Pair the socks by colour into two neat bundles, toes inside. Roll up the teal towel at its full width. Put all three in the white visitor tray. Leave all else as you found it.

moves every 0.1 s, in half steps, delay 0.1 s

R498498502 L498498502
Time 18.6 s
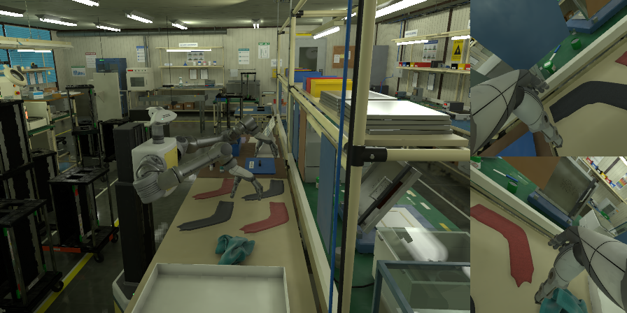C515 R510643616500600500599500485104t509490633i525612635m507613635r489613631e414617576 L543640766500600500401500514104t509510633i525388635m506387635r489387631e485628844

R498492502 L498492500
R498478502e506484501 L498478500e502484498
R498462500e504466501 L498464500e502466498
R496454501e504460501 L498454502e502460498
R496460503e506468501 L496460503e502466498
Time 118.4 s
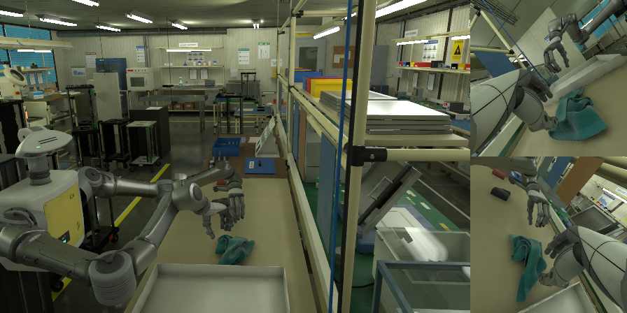C515 R483648542511599513567483573044t514521634i525581635m506581635r489582632e422625441 L498659592508580441490560579044t514479634i525419636m507419635r489419632e411653655

hold
hold
hold
hold
hold
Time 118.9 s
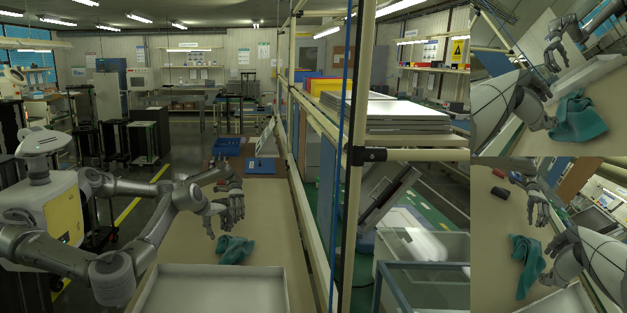C515 R483648541511599512567483573044t514521634i525581635m506581635r489582632e422625439 L498659591508580440490560579044t514479634i525419636m507419635r489419632e411653654

R497504496500496500500t500499500m500501500 L501524482t501497500i500503500m500502500r500504500
R497508496498492500500 L507550467t501494500i500506500m500504500r500506500
R497510494498490500500 L510564456m500504500
R497510494498490502500 L510556456t501495500i500506500m500504500r500506500
R495510495498490502500 L506542457t501495500i500506500m500504500r500506500
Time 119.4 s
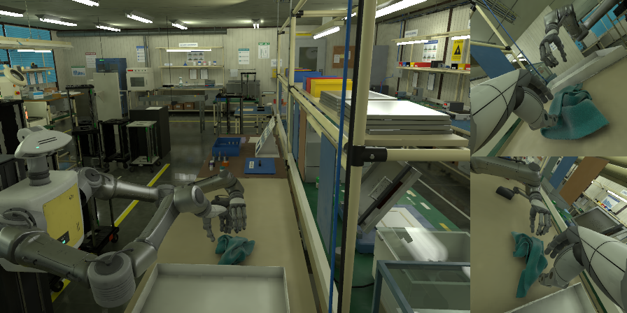C515 R483650540511599512563484576045t514520634i525581635m506582635r489582632e422626439 L500669585507580440490560579034t515474634i525425636m507423635r489425632e412657650

R495510497498490500500 L504528459i500506500m500504500r500506500
R497510496498490500500 L503516465t501495500i500506500m500504500r500506500
R497510496498490500500 L504508471t501496500i500506500m500504500r500506500
R495510497498488502500 L501502482t501496500i500506500m500504500r500506500
R495510495498490502500 L499500492t501495500i500506500m500504500r500506499
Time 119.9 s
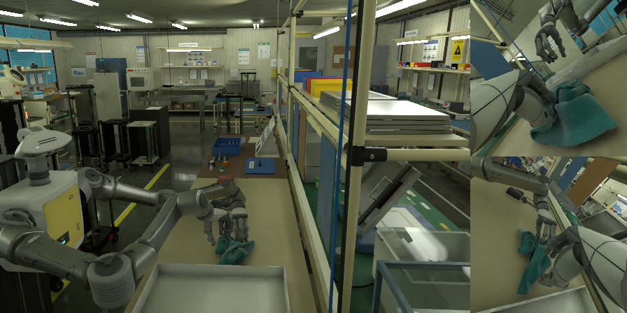C515 R482653540508599511555486582045t514520634i525581635m506582635r489582632e422626439 L502676576507580440490560579020t516467634i525434636m507429635r489434632e414661644

R497510494498490500500 L498498500t501495500i500506500m500504500r500506499
R497510496498490500500 L498498502t501495500i500506500m500504500r500506500
R497512496498490500500 L498498502t501495500i500507499m500504500
R495510497498490502500 L497498505t501495500i500507499m500505500r500505500
R497510494498490500500 L497498505t501494500i500507499m500505500r500506500
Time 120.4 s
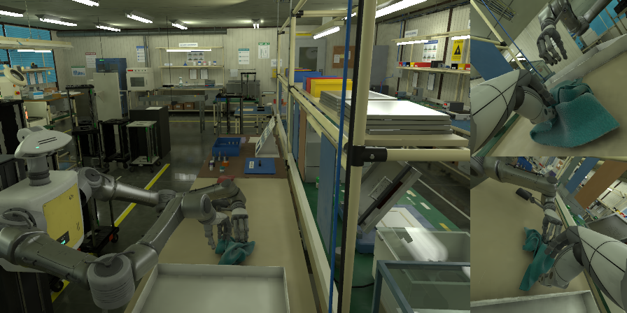C515 R482657539506599510547489588045t514520634i525581635m506582635r489582632e422627439 L502676576508580440490560579006t516462635i525442636m506436635r489443632e414661643

R497510496498490500500 L498498502t501493499i499507498m500505500r500506500
R497512496498490500500 L498498502t501492499i499507498m500505500
R495510497498490502500 Lt501496499i499504499m500505500
R497510494498490502500 L498492500i499503499m500506499
R497510494498490500500 L498484498500498500500m500507499
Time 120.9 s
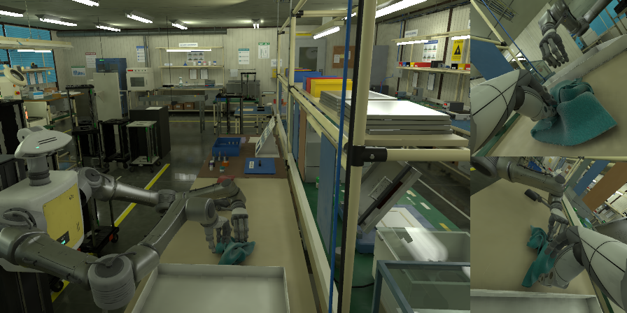C515 R482660538504600509539491591045t514520634i525581635m506582635r489582632e422627439 L502676577508580440490560579003t516461636i526443636m507441636r489449632e414661644

R495510495498488500500 L497464496500494500500m500507499
R495510497498488500500 L497446494500490500500t501493498i499503499m500502499e499482518
R497510496498490500500 L499424492500486500500t503479494i498509497m499505497
R497510496498490500500 L499412490500484500500t504467487i496516493m499508495
R497510494498490502500 L499408490500482498500t506459481i494521490m499512493
